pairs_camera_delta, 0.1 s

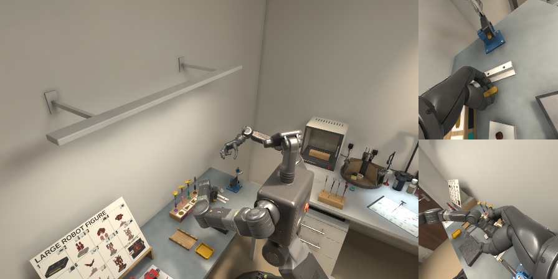R 128 112 1639, -10 88 -47, -99 -5 10, 54, tips 15 12 124, 24 81 125, 6 82 125, -10 40 66, -21 39 60. L 28 403 1723, 0 88 48, -38 45 -81, 12, tips 15 -34 123, 23 -61 125, 6 -61 124, -10 -40 63, -21 -39 57. Base. Camera 1961, 0 -87 -48

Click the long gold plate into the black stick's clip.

R: position x=+0 y=+0 z=+0 grip=-1 thumb thumb_x=+0 thumb_y=+0 thumb_z=+0 index index_x=+0 index_y=+1 index_z=+0 middle middle_x=+0 middle_y=+0 middle_z=+0 ring ring_x=+0 ring_y=+0 ring_z=+0 little little_x=+1 little_y=-1 little_z=+0 | L: position x=+0 y=-2 z=-1 rotation rx=+0.1 ry=+0.0 rz=+0.0 grip=-12 thumb thumb_x=+1 thumb_y=-6 thumb_z=-2 index index_x=-1 index_y=+3 index_z=-1 middle middle_x=+0 middle_y=+4 middle_z=-1 ring ring_x=+0 ring_y=+0 ring_z=-2 little little_x=+1 little_y=-1 little_z=-3 | base forward=+0 left=+0 turn_left=+0.0
